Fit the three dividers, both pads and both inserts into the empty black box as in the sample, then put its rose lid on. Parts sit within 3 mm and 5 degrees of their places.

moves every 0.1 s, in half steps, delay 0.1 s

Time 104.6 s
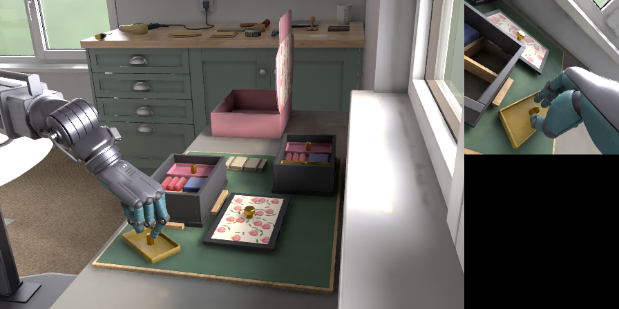C523 R454615443500600501593500464018t515531622i524564623m506564623r492532578l482532570e410566467

R502512500t500505500i500496499m500496500
R502504500t500504500i500496499m500495500
Rt500504500i500498500
Rt500500499m499500500
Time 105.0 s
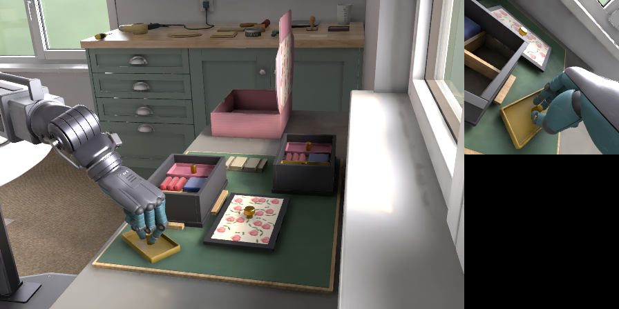C523 R454617443500600501593500464008t515536622i524559622m507559623r492532578l482532570e410568468

Rt500499499
Ri500497500m500501500
Ri500496499
Ri500495499
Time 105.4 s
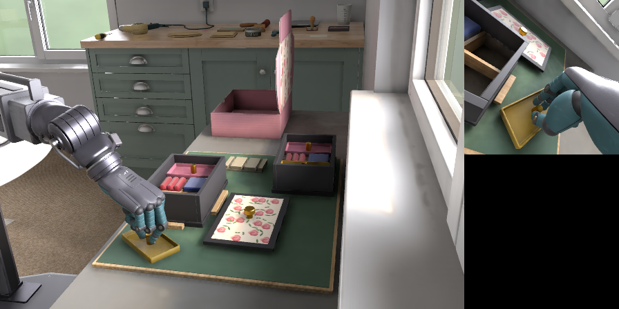C523 R454617443500600501593500464009t515535622i524558622m506560623r492532578l482532570e410568468

Ri500496499
Rt500503499i500499500m500497499r500499499
Rt501505499r500499496l501499497
Ri499500500m500496499
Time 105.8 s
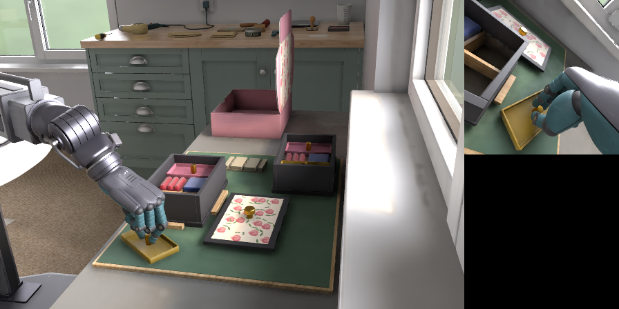C523 R454617443500600501593500464007t515535622i524555621m506560623r492531578l482532570e410568468

Ri499499500m500497499r500499496l502499496
Rt500504499i499498499r500499496l501500497
R502496500r500499496l501500497
R502476500r500499496
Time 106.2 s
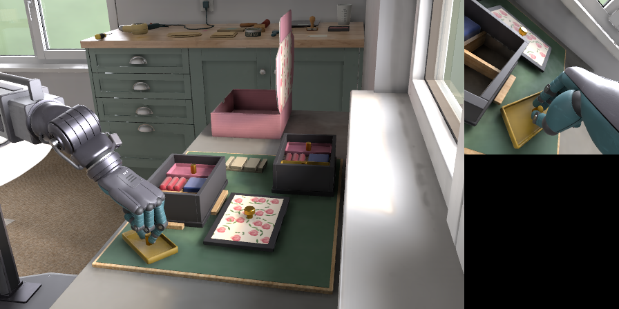C523 R454617443500600501593500464006t515536622i523555621m506559623r492530573l483531565e410568468

R502452500
R502432504498496500500
R505420512498492498500
R510420525498484496500
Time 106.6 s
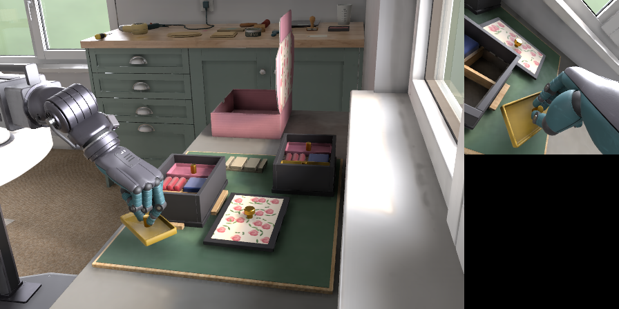C523 R455605444500600500594500466006t515536622i523555621m506559623r492529571l483531564e410560468

R513430535496476494500t500505499m500496499r500500498l501500500
R515454543494470494500t500506498i500498500r500500497l501500499
R518478547494466494500
R518492547495466492500t499505498l501500499
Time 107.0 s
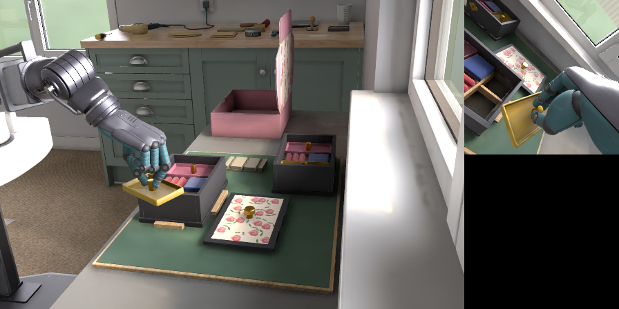C523 R457592452504600496599495484005t515537622i523555621m507559623r492529570l483531563e410549471

R518500547495468490500m499496498r499500498
R516504547495466492500
R516502547497466492500
R516502545499468490500
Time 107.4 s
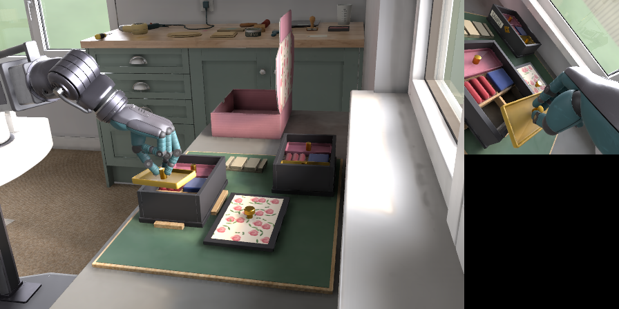C523 R461592462512599494599489510005t515537622i523554621m506559623r492529569l483531562e410550475

R515504543497470490500
R513514533498476494500
R510522521500484496500
R505516510
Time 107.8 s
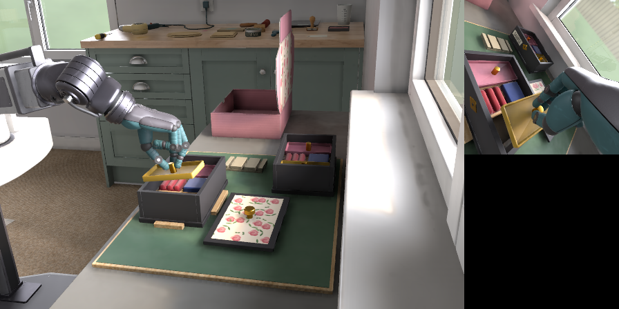C523 R464594471518598495594484530005t515537622i523554621m506559623r492529569l483531562e412553478

hold
hold
hold
hold
R502504500498494498500
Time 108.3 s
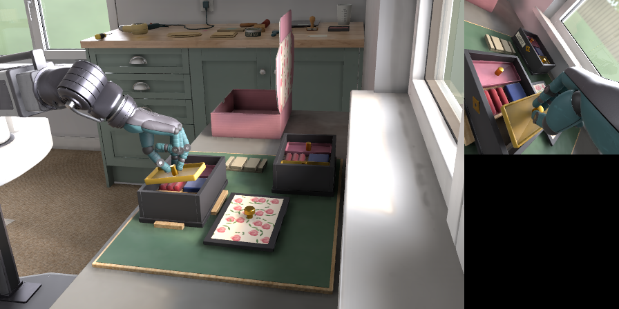C523 R464595472519598496593483532005t515537622i523554621m506559623r492529569l483531562e412555478

R500510500496488496500
R498518500
R498526502
R496524502500500502500
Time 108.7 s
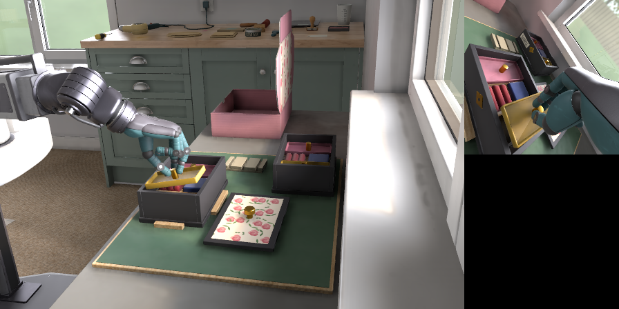C523 R464598472521598495591482537005t515537622i523554621m506559623r492529569l483531562e411557477

R496516500500500506500
R502514498503500514500
R508514495506500520500
R508514493506500524500
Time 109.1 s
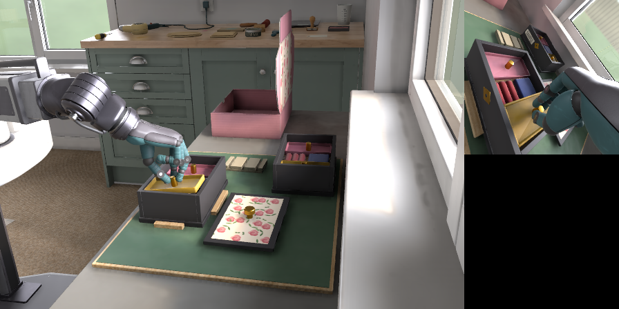C523 R464602472514599496592488537005t514537621i523554621m506560623r492529569l483531562e413559477

R508514493506500522500
R506518496503500514500
R504524498
R502518500
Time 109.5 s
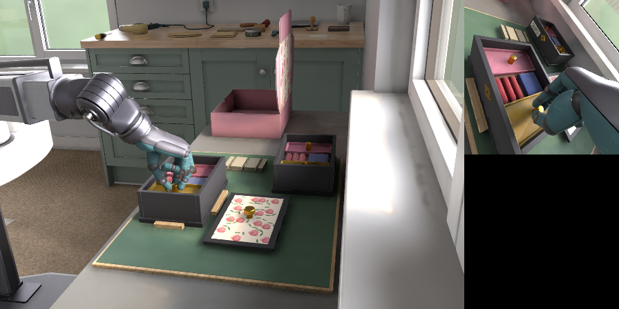C523 R464606471502600500593499536005t514537621i523554621m506559623r492529569l483531562e420559474

hold
hold
hold
Rt500502499i500499500m500497499r500500499
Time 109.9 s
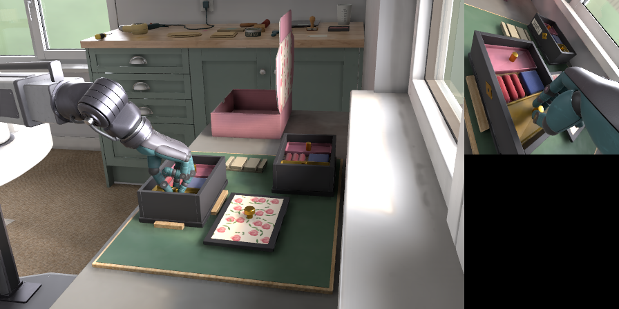C523 R464608471502600499593499536005t514537621i523554621m506559623r492529569l483531562e420561474

R502502500t500499500i500501500m500499500r500500499l501500500
Rm500501500r499500500l499500500
Rr499500500l500500501
Rt500499500i500501501m500502500r499500500l501500500
R500498500i500502501m500502500r501500500l501500500
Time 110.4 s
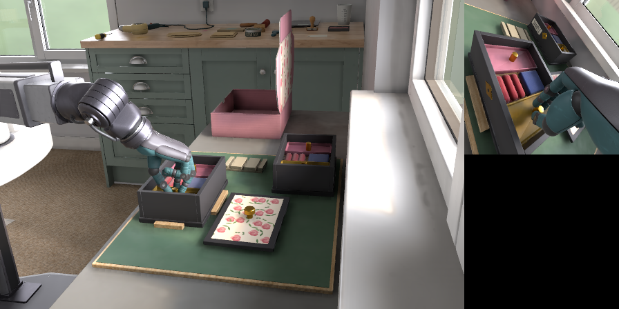C523 R464608471502600499593499536007t514536622i523555621m506561623r491529569l482531562e420561474

R502480498t500495500i500505501m500505500
R508458495t500499500i500505501m500500499r500501503l500500504
R531450490500502500500t500496500i500507501m500502499r499501506l500501506
R555458484502504502500t501494500i500509501m500505500r499501507
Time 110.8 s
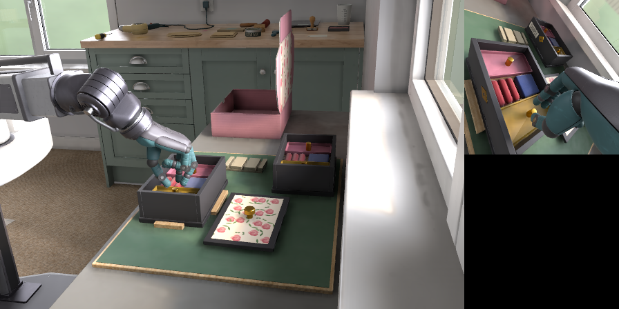C523 R466602470502600499593499536014t514533622i523560622m506563623r492530571l482530563e421557473

R576480476502506502500t501492500i500509500m500507500r500501503l500502505
R588502469500508500500t500495500i500506500r500501503l500501503
R592512469500510500500t500498500
R590516469500508500500l500501502
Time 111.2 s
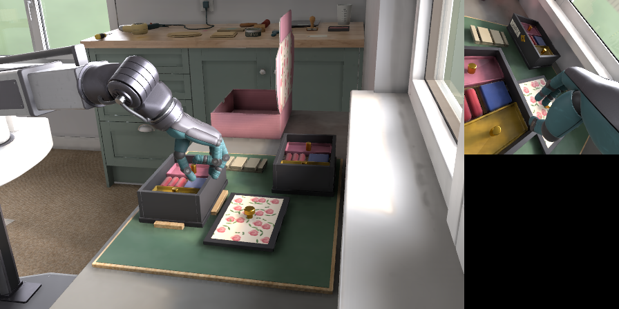C523 R482598465500600500595500532029t515526622i523569623m506570623r491531577l482532569e435552469

R584522471500508500500
R576530474500508500500
R551536482
R525538492
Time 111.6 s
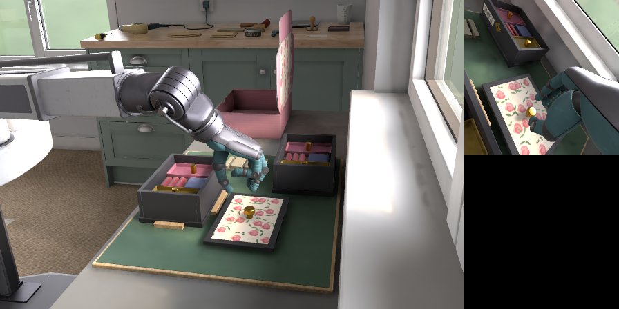C523 R499604459499600501596501526029t515526622i523570623m506570623r491531578l481533570e453555463

R508524497500502498500
hold
R500502500
hold
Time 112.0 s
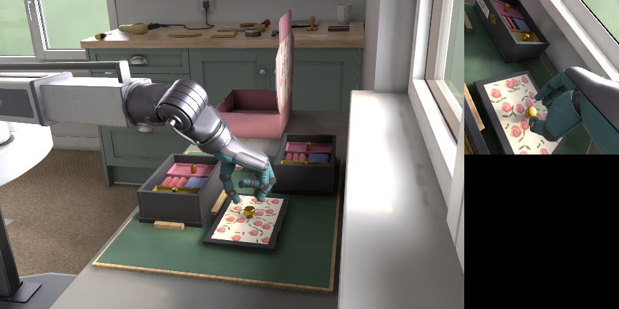C523 R501608459500600501597500525029t515526622i523570623m506570623r491531578l481533570e455560462

R502502500
R502514498500500502500
R502528498t500501500i500498500m500499500
R500532500t500504500i500495500m500495500
R500528500t500504500i500495500
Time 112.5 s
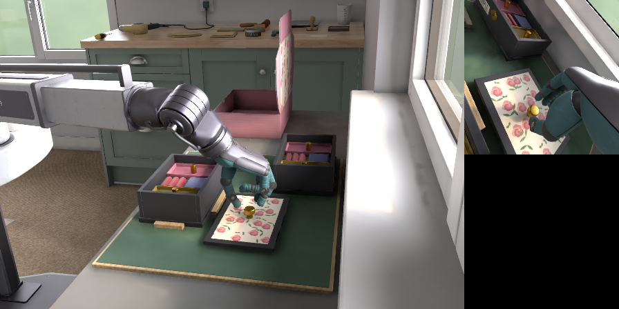C523 R501611458499600501597501525029t515526622i523569623m506570623r491531578l481533570e456563462

R500518500t500504500i500494500m500495500
Rt500504500i500494499m500495500
Ri500497499m500495500
Rt500503500i500501500m500495500
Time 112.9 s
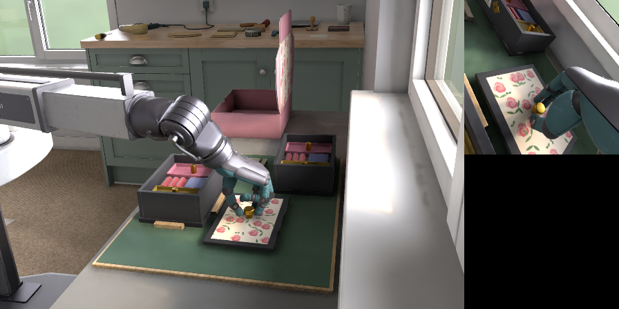C523 R501615459499600501597500525018t515531622i524563623m506564623r491531578l481533570e456566462

Rt500504499i500499500m500499499
Rt501512496i499495499m500495497r500499496l501499498
Rt501515495i499493499m500494497l502499496
Rt501511496i499495499m500495498r500499496
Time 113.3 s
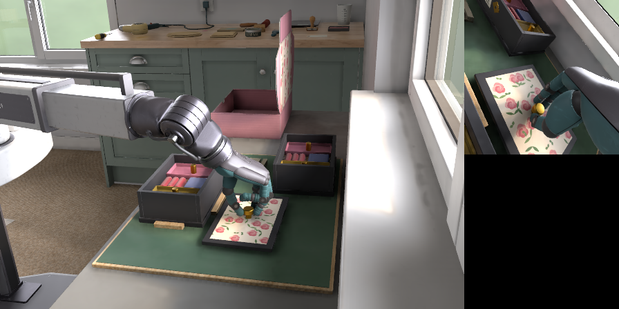C523 R501615458499600501597501525015t515532622i524562623m506562623r491531578l482532570e456566462

Rt501512496i499494499m500494498r500499496l502500496
Rt501512495m500493497r500499496l501499496
Rt501515495i499492498m500491497r500499496l501499496
Rr500499496l501499496
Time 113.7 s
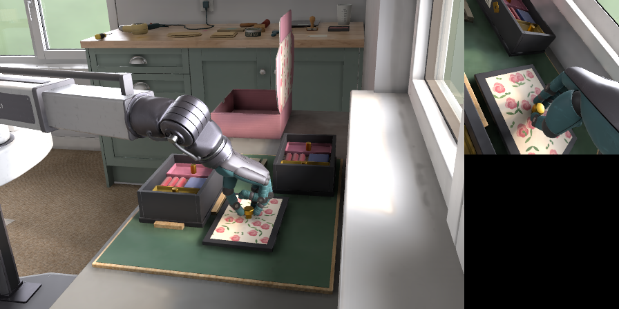C523 R501615459499600501597500525014t515533621i524561623m506562622r492530572l483531563e456566462

R502496500t501516494i499492498r500499496l501500496
R500476500r500499496
R500454500t502517494r500499496l500500498
R494434504t502518493i498491498m499490496r500500496l500500498
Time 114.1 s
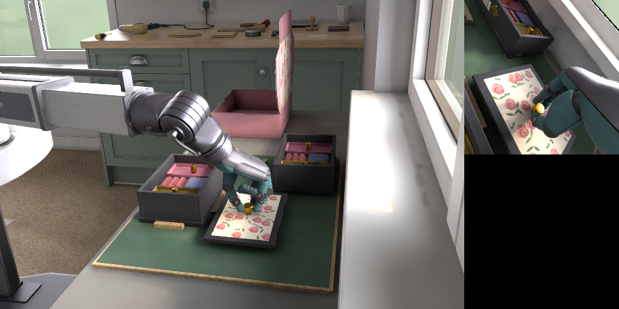C523 R501611459499600501597501526013t515533622i524561623m506561623r492528568l484531559e456564462

R489420509t502519492
R477420520t503520492i498490497m499489495r500500497
R464428529500498500500r500500497
R449448540
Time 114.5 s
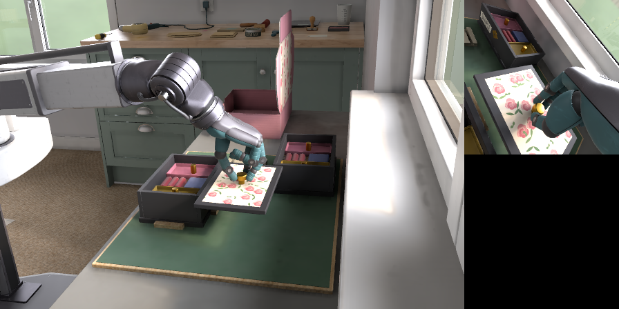C523 R497595462499600500597500525013t515533621i524561623m505561623r492528565l483531556e453551464

R438468551t502520492r500501498
R430490558
R428506558500498502500
R428518558
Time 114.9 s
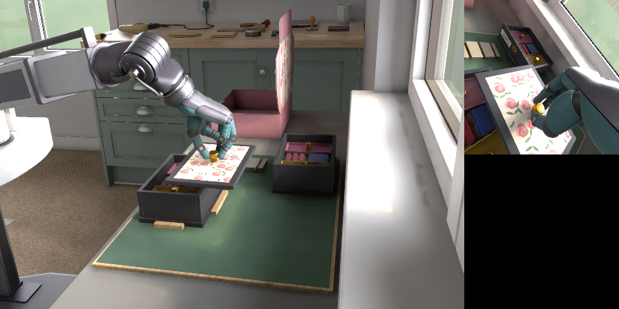C523 R483590473500600500596500526013t515533622i524561622m505561623r492529564l483531556e440545474

R434522553
R447520542
R462514529
R481508516
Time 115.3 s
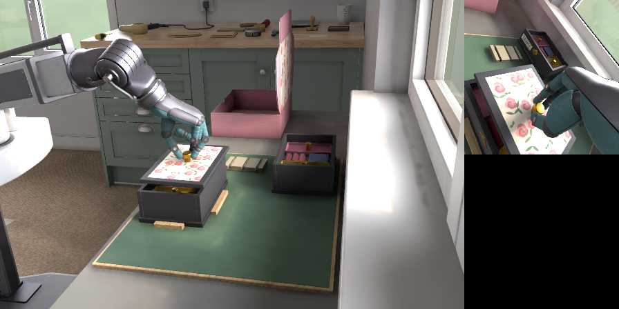C523 R470594484499600500596501527013t515533622i524561622m505561623r492529564l483531556e426549486

R496502504500498500500
hold
hold
R500506500
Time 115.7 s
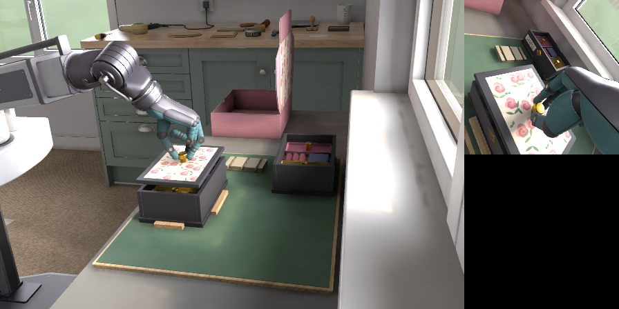C523 R468595485499600500596501528013t515533622i524561622m505561623r492529564l483531556e423550487

R500512500498502498500
R500514500
R500514500
R502512500
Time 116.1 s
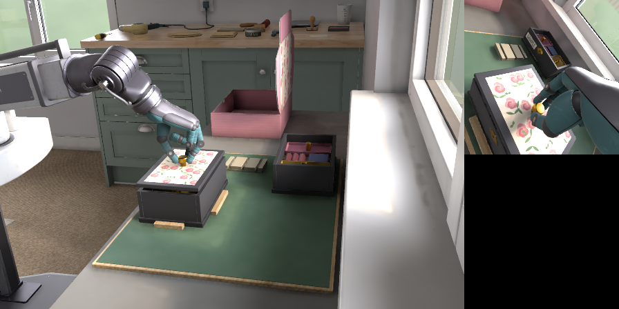C523 R468597485500600499596500527013t515533622i524561622m505561623r492529564l483531556e422552488

R502510500
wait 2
Rt501515494i499492498m500493497
Rt500505498i500497499m500498499r500500499
Rt500499500i500501500m500501500r500500501
Rr499500500
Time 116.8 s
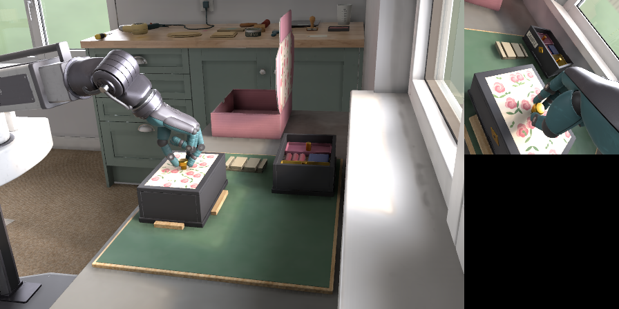C523 R468599485500600499596500527014t515532622i524561622m505561623r492529564l483531556e422553488

Rt500499500i499501500m500501500r500500499
R500496498i500501500m500501500r500500499
R500476498t500497500i500503500m500503500
R502454500t500495500i500506500m500505500r500500503l500500503
R502434500t500496500i500505500m501505500r499501507l499500508
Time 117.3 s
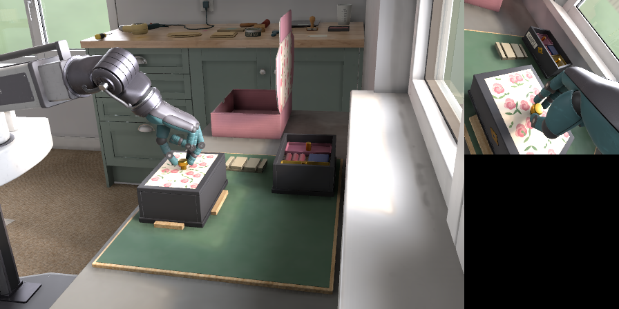C523 R468596485500600499596500527018t515531622i524564623m505563623r492529565l483531556e422551488

R502426500r499501505l499500506
R502434498r500500503l500501509
R502450498r500501503l500501506
R502472500r500501503l500502504
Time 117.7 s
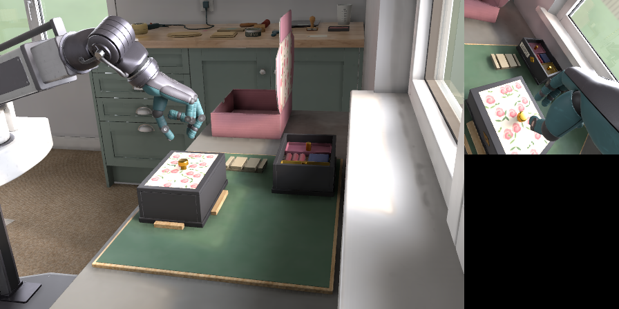C523 R468582485500600499596500527027t515527622i524569623m506568623r492529571l482531564e423539488

R502492500r499501503l500502504
Rr499501503l500501502
Rr500501503l500500503
hold
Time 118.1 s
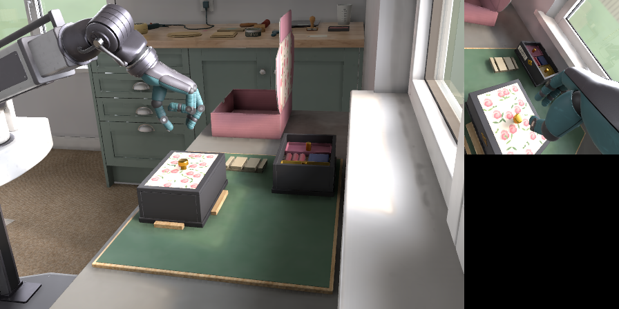C523 R468578485500600499596500527027t515527622i524569623m506568623r491531576l481532569e423536488

Rr500500501
hold
hold
hold
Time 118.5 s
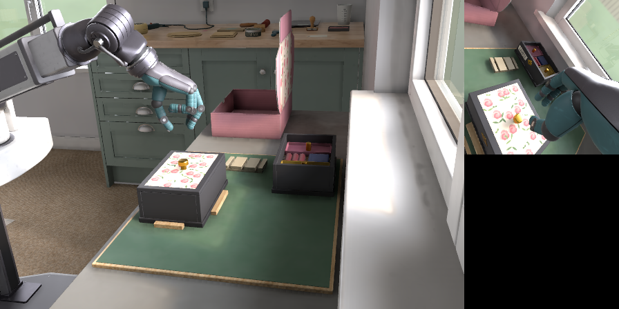C523 R468578485500600499596500527027t515527622i524569623m506568623r491531578l481532570e423536488

hold
hold
hold
hold
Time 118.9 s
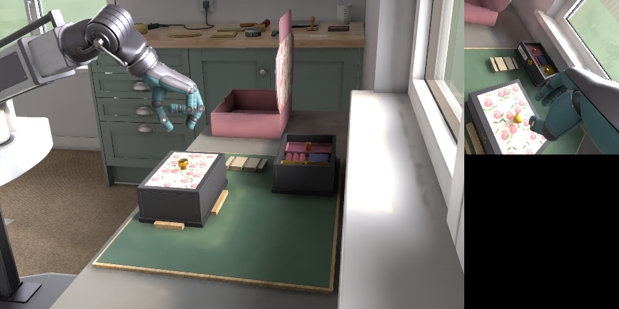C523 R468578485500600499596500527027t515527622i524569623m506568623r491531578l481532570e423536488

done
